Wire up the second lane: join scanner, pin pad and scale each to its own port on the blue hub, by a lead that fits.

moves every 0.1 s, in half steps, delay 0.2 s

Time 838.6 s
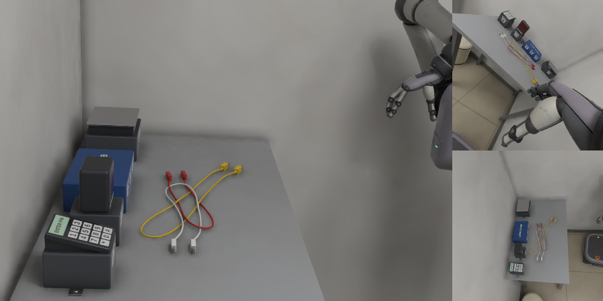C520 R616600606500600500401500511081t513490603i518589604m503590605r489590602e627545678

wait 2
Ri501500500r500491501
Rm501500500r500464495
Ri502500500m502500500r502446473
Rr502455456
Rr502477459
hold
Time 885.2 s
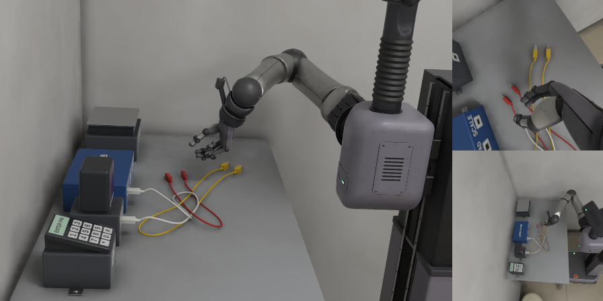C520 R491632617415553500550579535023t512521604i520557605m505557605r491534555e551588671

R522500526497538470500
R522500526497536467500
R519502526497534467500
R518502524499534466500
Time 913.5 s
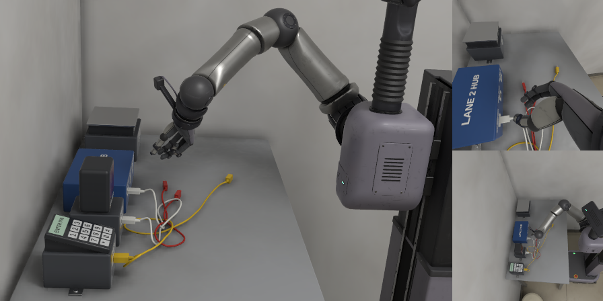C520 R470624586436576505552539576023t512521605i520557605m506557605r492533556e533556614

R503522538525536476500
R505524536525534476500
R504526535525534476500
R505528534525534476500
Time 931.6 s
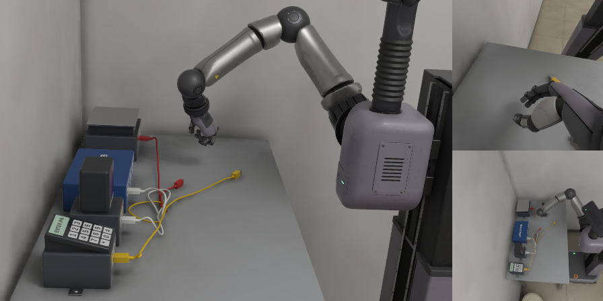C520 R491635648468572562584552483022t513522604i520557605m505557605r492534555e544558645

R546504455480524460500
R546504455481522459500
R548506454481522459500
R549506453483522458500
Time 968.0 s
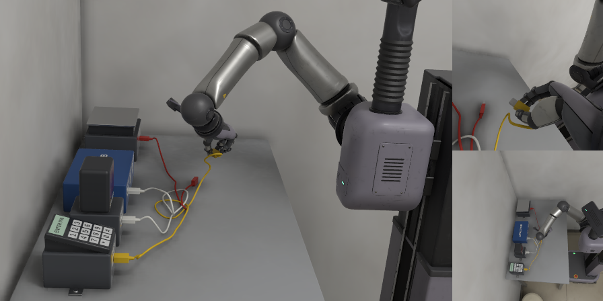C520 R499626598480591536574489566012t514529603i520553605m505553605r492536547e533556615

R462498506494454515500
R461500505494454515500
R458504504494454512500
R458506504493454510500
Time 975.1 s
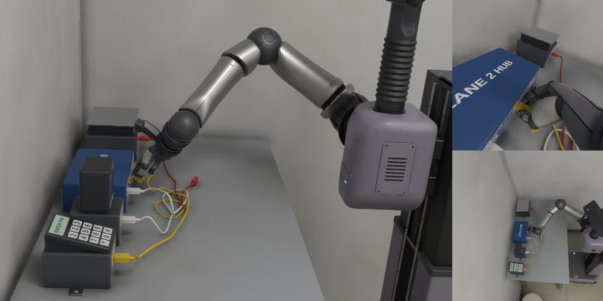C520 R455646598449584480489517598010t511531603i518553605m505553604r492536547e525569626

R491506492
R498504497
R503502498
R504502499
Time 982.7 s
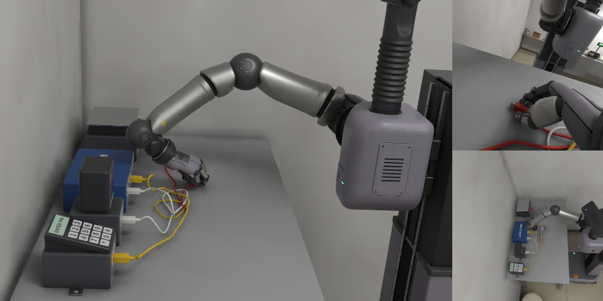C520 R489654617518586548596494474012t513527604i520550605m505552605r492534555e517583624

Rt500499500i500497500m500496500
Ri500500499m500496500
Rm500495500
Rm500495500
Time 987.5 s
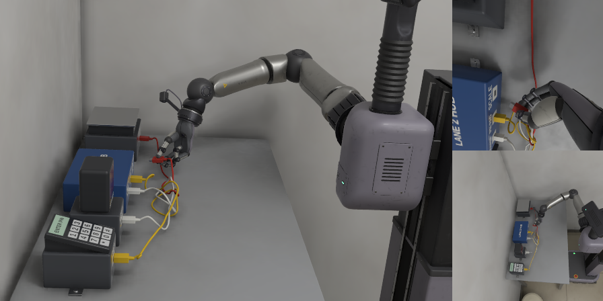C520 R467641617444530423520595522005t513528604i520547605m505546605r492536547e555591674

R476530508482476523500
R475532506488482517500
R481524502
hold
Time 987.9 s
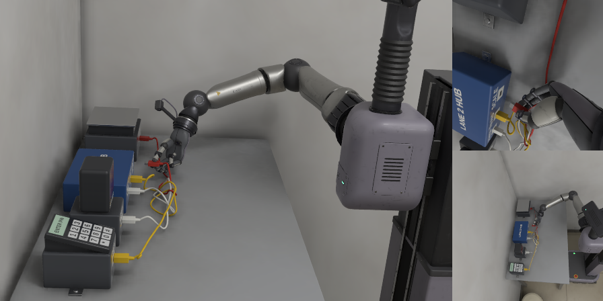C520 R464645618452515413506599514005t513528604i520547605m505546605r492536547e555596674

hold
hold
hold
R487504500495502506500
R476506498490502510500
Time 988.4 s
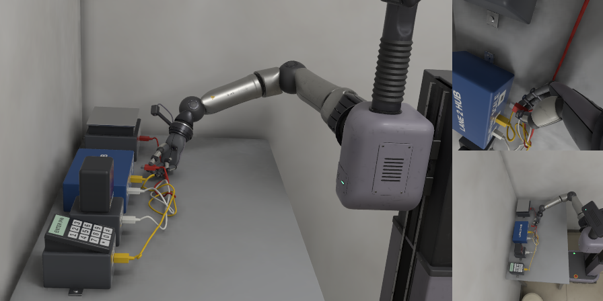C520 R462647618454512412502599512005t513528604i520547605m505546605r492536547e552597673

R477506500
R487504500494502505500
hold
hold
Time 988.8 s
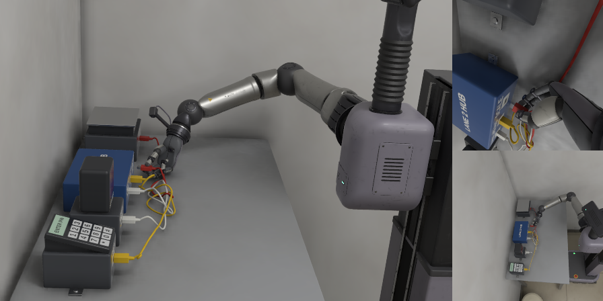C520 R459648618453506412498600508005t513528604i520547605m505546605r492536547e550599673

hold
R500498497
R499498498502498499500
R496498498501496494500
R492496499501492492500
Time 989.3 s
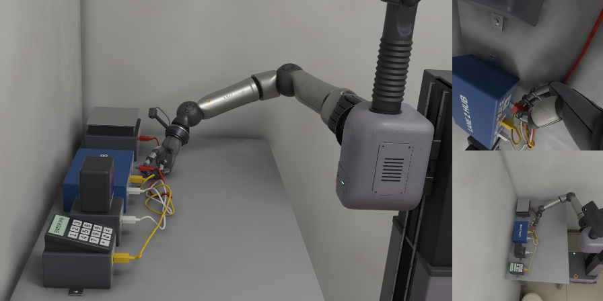C520 R459648618453505412498600507005t513528604i520547605m505546605r492536547e550599673

R490496497
R489496498499494496500
R489498496
R489498498
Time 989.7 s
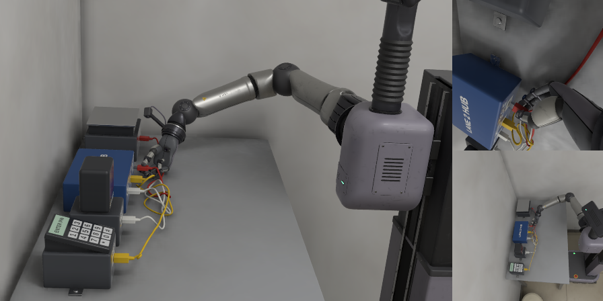C520 R457648618456507410502600507005t513528604i520547605m505546605r492536547e547598671

hold
R493498498t502514496i498493497m499491495r499501500
Rt502515495i498492497m499490495
Rt503518494i498491497m499489494
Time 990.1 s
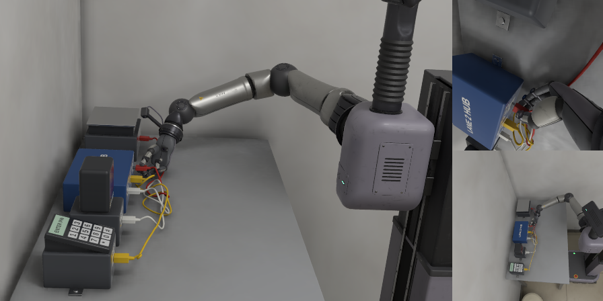C520 R456648618457507410502600507005t512528604i520546605m505546605r492536547e546599670

Ri499492497m499490495
hold
R498498497500502503500t505529486i498487494m500485491
R498500497499504508500t508541473i496480489m500479486
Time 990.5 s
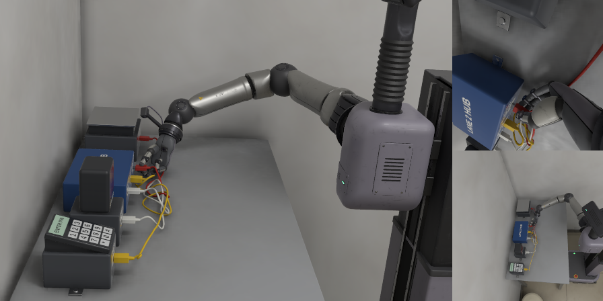C520 R456648618457507410502600507005t512528604i519546605m504545605r491536547e546599670

R496500495500504510500t508542471i495480488m500479485
R495498496t508542472i495479488m499478485
R492498496
R488496497
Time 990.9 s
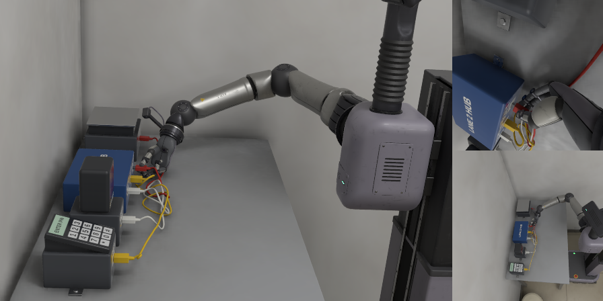C520 R456648618456505411498600506003t512529604i520545604m505545605r491536547e547599671

R485494494
R482492493
R482492493
R484492495500502503500e493510498
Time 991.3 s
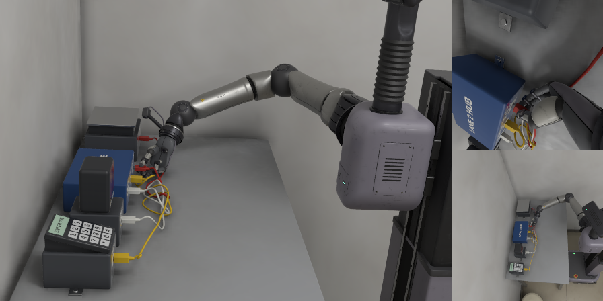C520 R456648618456505411498600507003t512529604i519545604m505545605r491536547e546599670

Re497510500
hold
hold
hold
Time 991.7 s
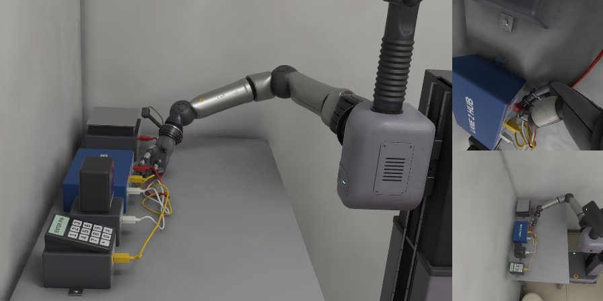C520 R455648618456505411498600507003t512529604i519545604m505545605r491536547e546600670

R482492493497498502500
R478492494495496504500
R475492494t508542471
R477492492
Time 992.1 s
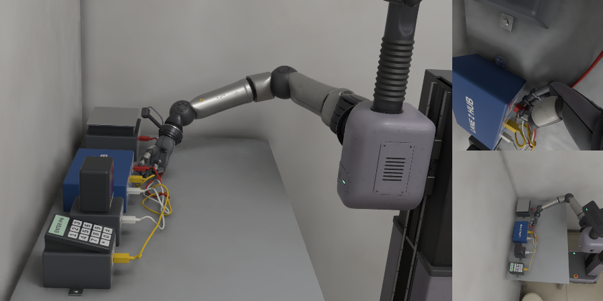C520 R455648618456504410498600506003t512529604i519545605m505545605r491536547e546600670

R478488491500500503500
R477488490
R477488490e491506494
hold
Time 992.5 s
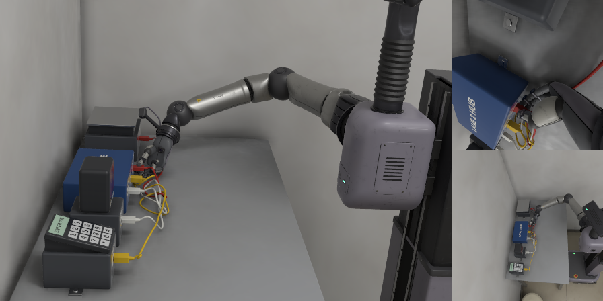C520 R454648618458503409497600505003t511530604i519546605m505545605r491536547e544601669

R481490492
R487492492
R494494495
R498498497
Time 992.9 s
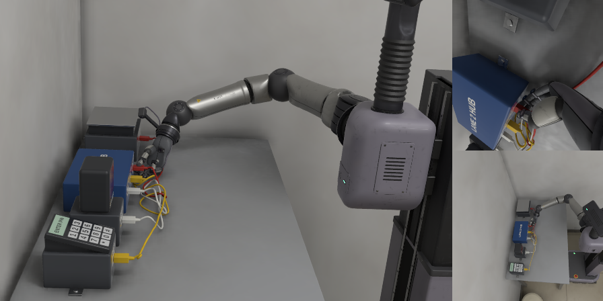C520 R454648618458503409497600505003t511530604i519546605m505545605r491536547e544602670

R502500499
R506500498
hold
R504500499
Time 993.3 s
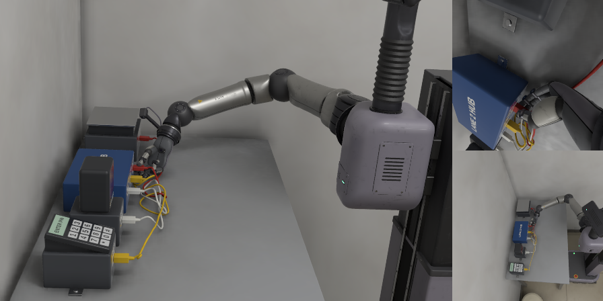C520 R455648618458503410496600505003t512529604i519545605m505545605r491536547e546602671

Rt505538477i496482491m498482489r500500499
Rt504532483i497485493m498485491
Rt505536479i496483491m498482489
Rt503533483i495485493m498484491
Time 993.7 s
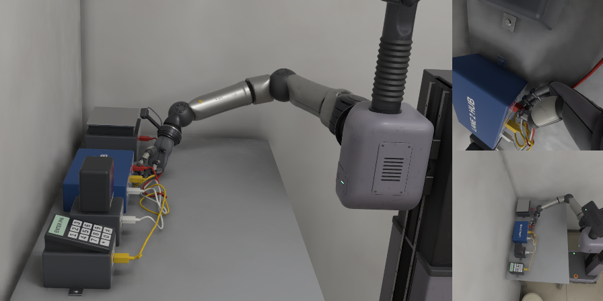C520 R455648618457503410496600505004t513529604i521546605m506545605r491536547e546602671

Rt501518493i496492497m498492496
R499498498t499500500i499500500m500499500
R499496498503500500500t500499500i499502500m500502500
R499496498506500501500t500498500i500503500m501503500
R500494500511500502500t500498499i501504499m500504499
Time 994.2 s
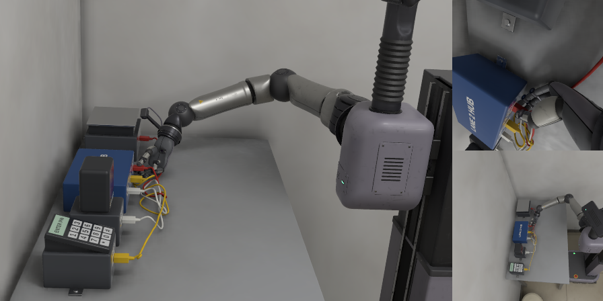C520 R455648618457503410496600505007t513527605i521547605m505546606r491536546e546602671

R503494500517500502500t500494500i500507500m500509500r500499502
R508494507524500502500t500496500i500508500m500510499r501498505
R511494514530500503500t500498501i498505501m500511500r501498506
R517492522536500501500m500509500r501498506
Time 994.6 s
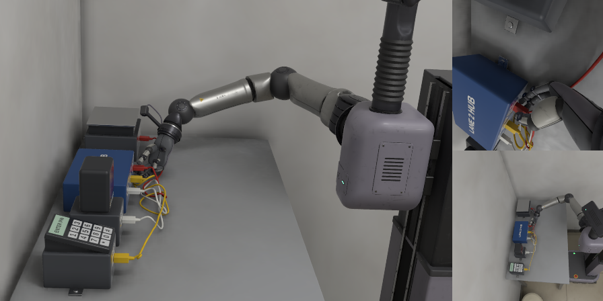C520 R455647618457510410495599513017t513523604i522553605m505551605r491535548e547600671

R520490527541500501500t500501500m500508501r500499505
R523482528544498502500
R524472525548498504500m500501501
R527458522548500504500m500496501
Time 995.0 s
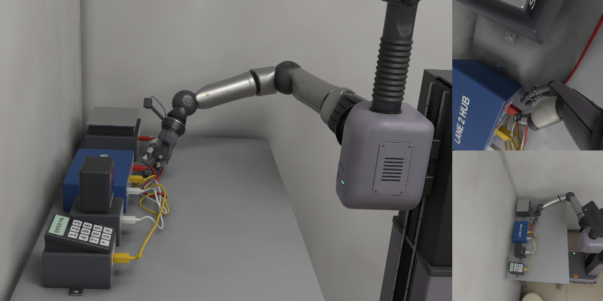C520 R458647623458529414495594535022t513523605i520556606m505560605r492533555e550596672

R535444516550500503500m500495500
R547428512550502503500
R559416505550500503500
R573408500548500504500
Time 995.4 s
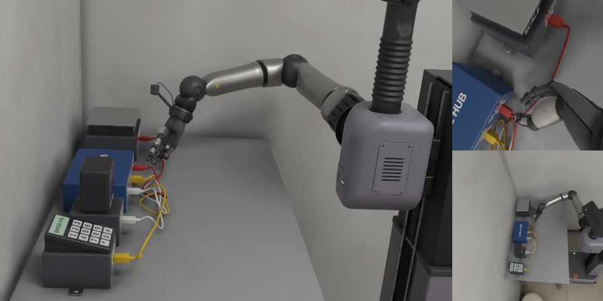C520 R463639626457551425493580559020t513523604i520555606m505556605r492534555e554591673

R581404494548500504500
R584408489545500503500
R584418485544500502500
R568440487534500502500
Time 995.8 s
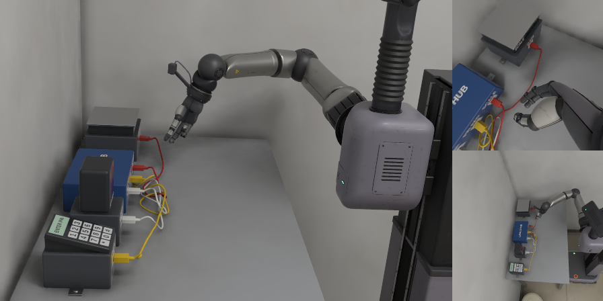C520 R476625627456568442492561579020t513523604i520555606m505556605r492534555e559588675

R543464490
hold
hold
hold
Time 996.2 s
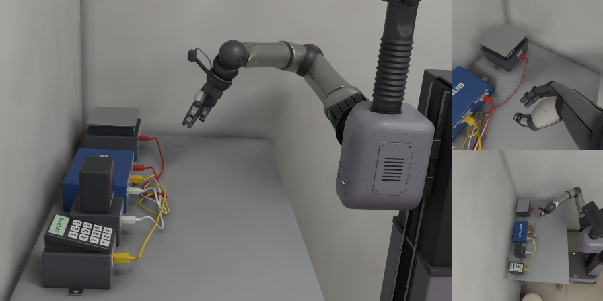C520 R484617626455576453492549587020t513523604i520555606m505556605r492534555e561585675

hold
hold
hold
R499500496
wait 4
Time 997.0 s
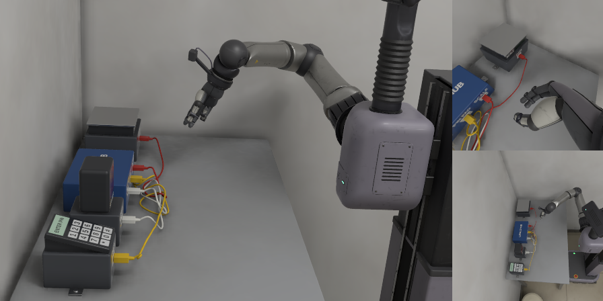C520 R484617625455576453492549587020t513523604i520555606m505556605r492534555e561585674

hold
hold
hold
hold
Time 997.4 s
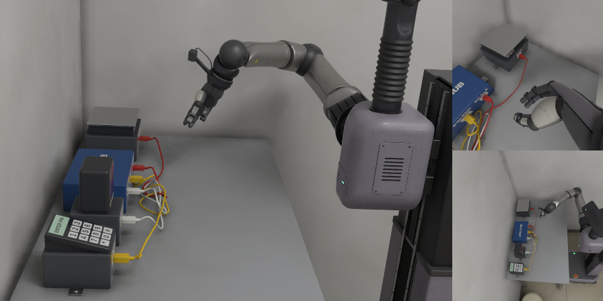C520 R484617625455576453492549587020t513523604i520555606m505556605r492534555e561585674

hold
hold
hold
hold
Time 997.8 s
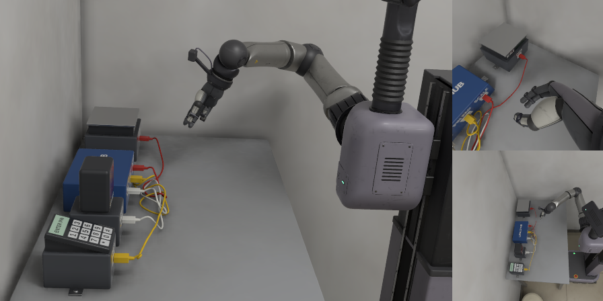C520 R484617625455576453492549587020t513523604i520555606m505556605r492534555e561585674

done
